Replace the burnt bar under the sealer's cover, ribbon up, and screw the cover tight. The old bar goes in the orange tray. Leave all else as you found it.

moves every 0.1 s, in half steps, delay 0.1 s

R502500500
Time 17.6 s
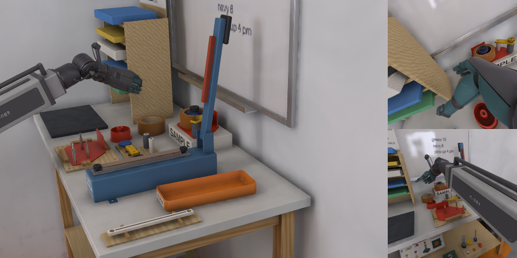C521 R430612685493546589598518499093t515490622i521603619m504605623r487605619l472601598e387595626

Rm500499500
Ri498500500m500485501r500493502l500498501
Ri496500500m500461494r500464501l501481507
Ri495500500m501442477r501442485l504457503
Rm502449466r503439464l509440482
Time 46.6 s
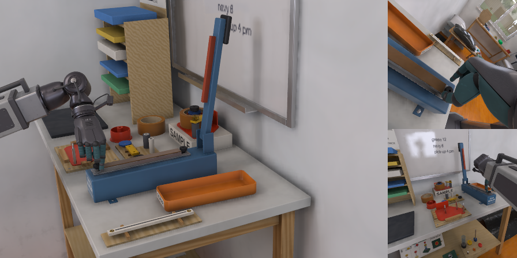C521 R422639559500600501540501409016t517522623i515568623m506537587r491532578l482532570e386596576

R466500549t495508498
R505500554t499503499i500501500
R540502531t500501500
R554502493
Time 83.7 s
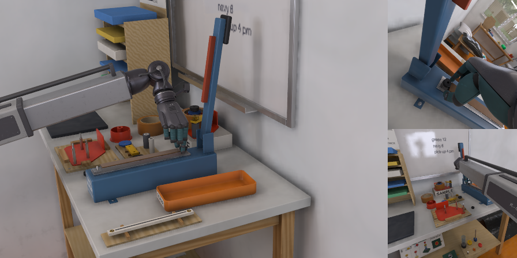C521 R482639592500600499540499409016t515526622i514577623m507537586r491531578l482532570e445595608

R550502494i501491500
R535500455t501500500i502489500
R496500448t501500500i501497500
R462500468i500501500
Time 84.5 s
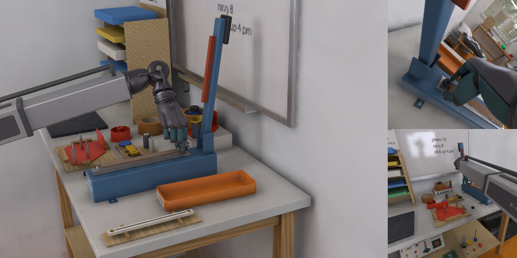C521 R482639592500600499540499409016t516526622i514577623m507537586r491531578l482532570e445595608

R550502494i501491500
R537500455i502490500
R498500448i501497500
R462500470i500501500
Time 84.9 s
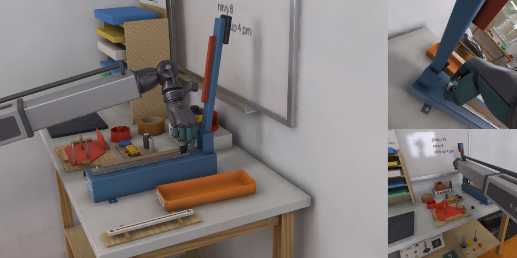C521 R489639588500600500541500409012t515526622i515568623m507537586r491531578l482532570e450595603

R451500514
R463498547t494505499
R500498552t497504499
R536500534t499501499
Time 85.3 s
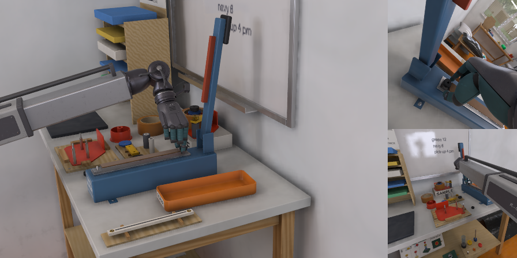C521 R481639592500600499541499409015t516526622i514574623m507537586r491531578l482532570e445595608

R550502494i501492500
R537502457i501490500
R498500448i500497500
R462498468
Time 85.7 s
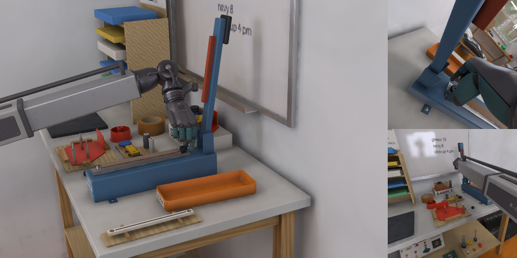C521 R489640588500600500541500409012t515526622i515568623m507537586r491531578l482532570e450595603

R457498497i500501500
R472498516t494506499i500501500
R488500518t496506499
Rt498502500
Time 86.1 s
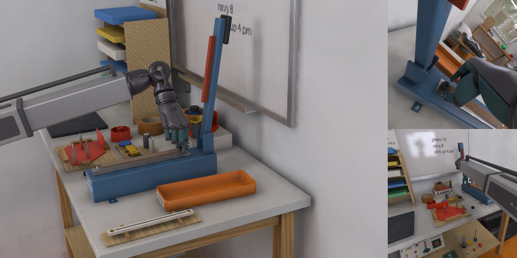C521 R481639588500600500541500409012t515526622i515569623m507537586r491531578l482532570e444595604

Rt499500500
Rt501499500
R500500504
R494500517
R492500531
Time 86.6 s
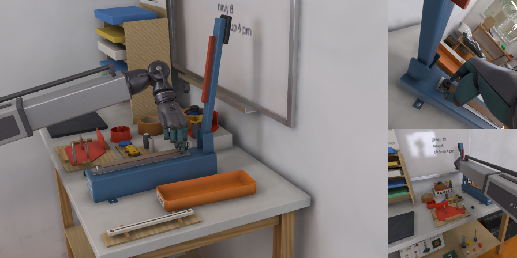C521 R481639590500600500541499409013t515526622i515571623m507537586r491531578l482532570e444595605

R515500536
R542500529
R550500494i502491499
R535502455i502490499
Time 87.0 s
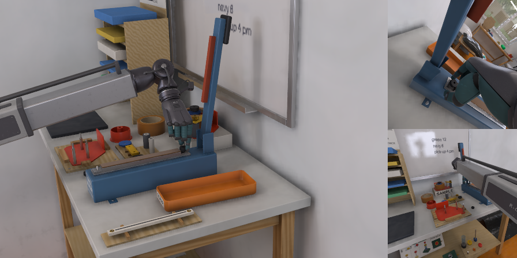C521 R487639593500600499541499409013t515526622i515570623m507537586r491531578l482532570e450594608

R496500448i500497500
R462500470i500501500
R451498514
R463500547t494505500i500501500
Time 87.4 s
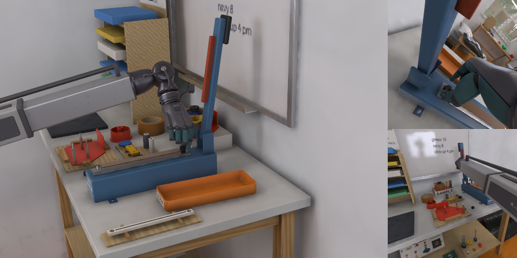C521 R483639588500600500541500409015t518523622i515568623m507537586r491531578l482532570e445595604

R502500552t496504500
R538500534t499501500
R550502496502498502500i501492500
R535502457i501491500
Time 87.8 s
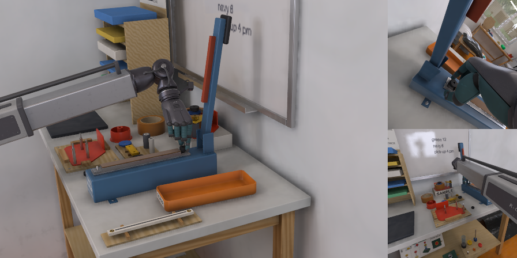C521 R487639593500600500541500409013t515526622i515571623m507537586r491531578l482532570e450594608

R496500448i500497500
R462498470i500501500
R451498514i500501500
R465498545t494505499
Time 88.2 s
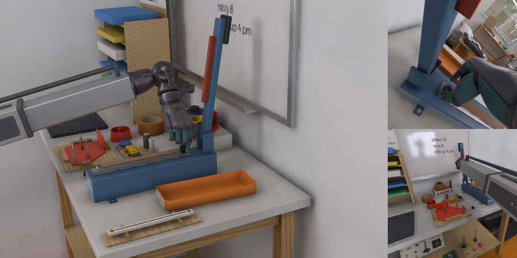C521 R482639588500600500541501409015t517523623i515569623m507537586r491531578l482532570e445594603

R502500552t497504499
R538500534t499501500
R550502494i502491500
R537502455i501489499
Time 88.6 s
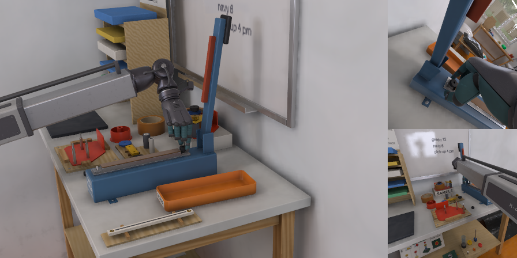C521 R488639591499600500541500409012t515526622i515569623m507537586r491531578l482532570e450594608

R496500448i500497500
R460498471i500501500
R451498514
R465498547t494506499i500501500
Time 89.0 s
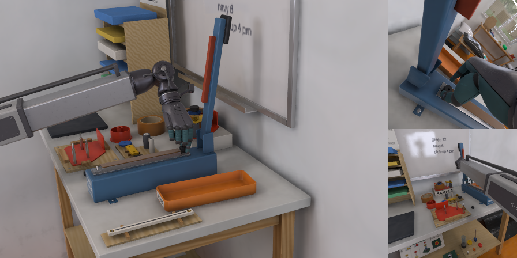C521 R481639589500600500541501409014t516524623i515569623m507537586r491531578l482532570e445594603

R503500554t497504499
R538500534t499501500
R550500494i501490500
R535502455t501500500i502489500
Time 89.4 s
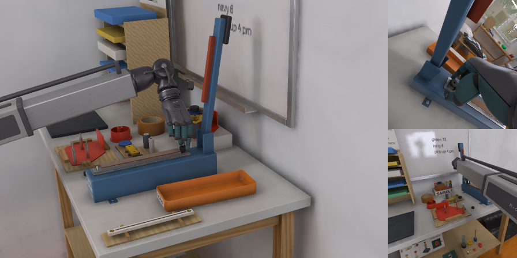C521 R487639593500600500541500409013t514526622i515571623m507537586r491531578l482532570e450594608

R496500448i501497500
R462500470i500501500
R451498514t497502499
R463498545t494505499
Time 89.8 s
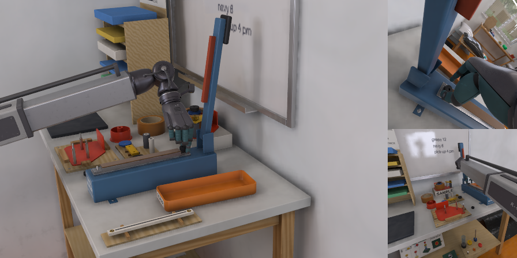C521 R482639588500600500541501409014t518524623i515569623m507537586r491531578l482532570e445594603

R502500552t497503499
R538500534t499501500
R550502496i501492500
R535502457i501490499
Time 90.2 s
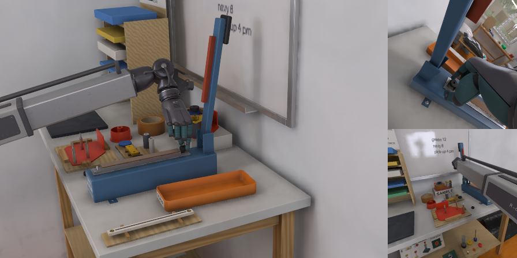C521 R488639591499600500541500409012t515526622i515570623m507537586r491531578l482532570e450594608

R498500448i500497500
R464498466i500501500
R457498497
R472498516t494506499i500501500
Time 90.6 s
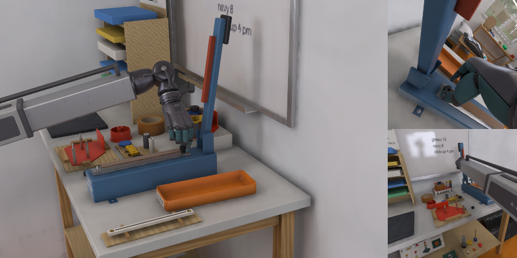C521 R482639587500600500541500409014t516524623i515569623m507537586r491531578l482532570e446594602

R488500518t496506499
Rt499502500
Rt499500500
Rt500499500
R500498504
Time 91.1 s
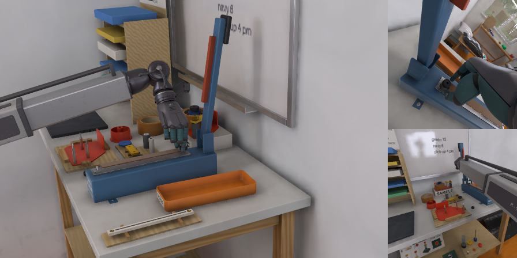C521 R481639588500600500541500409012t515526622i515569623m507537586r491531578l482532570e444594604

R494498519
R492500531
R514500535
R542502527
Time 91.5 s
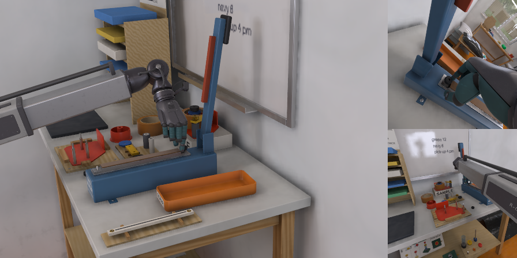C521 R482639592500600500541500409016t514526622i514578623m507537586r491531578l482532570e445594608

R550502494i502490500
R535500455i502489500
R496500448i500497500
R460500471i499500500
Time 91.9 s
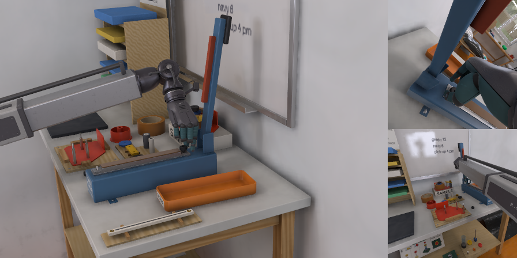C521 R487639587500600501541501409014t520523623i515567623m507537586r491531578l482532570e450594603

R451500512
R465498545t494506499i500501500
R503500554i500501500
R539500536t500501500
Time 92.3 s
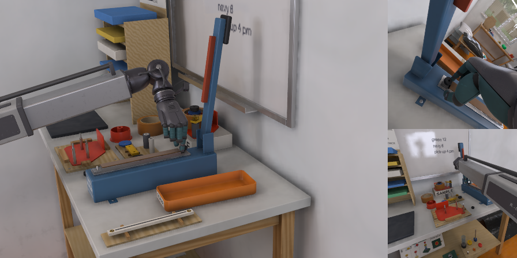C521 R482639592500600500541500409015t515526622i514576623m507537586r491531578l482532570e445594608

R548502496i501492500
R535502455i501490500
R498500448i500497500
R462498470i500501500
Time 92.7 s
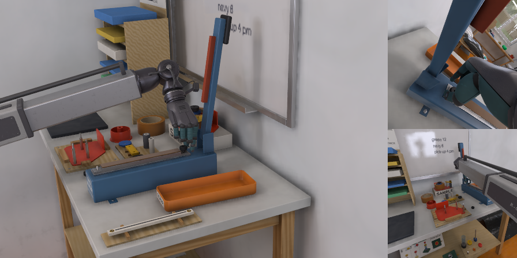C521 R488639587500600501541501409012t518525623i515567623m507537586r491531578l482532570e450594603

R451498514i500502500
R463500545t494504499i500501500
R502500552t496503499
R538500534t499501500
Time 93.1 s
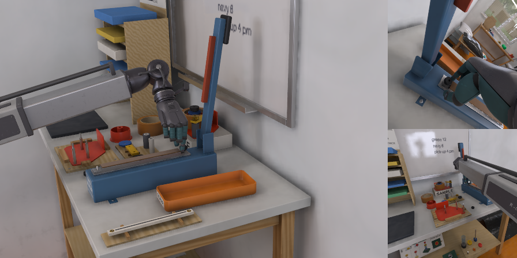C521 R483639593500600500541500409016t515526622i514577623m507537586r491531578l482532570e445594608

R548502494t499500500i501492500
R535502455i501491500
R498500448i500498500
R462498468
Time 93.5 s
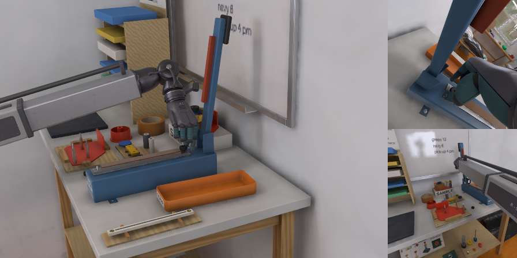C521 R487639587500600501541501409016t519522623i515568623m507537586r491531578l482532570e450594603

R451498514i500501500
R465500547t495507498
R505500554
R538500534t500501500
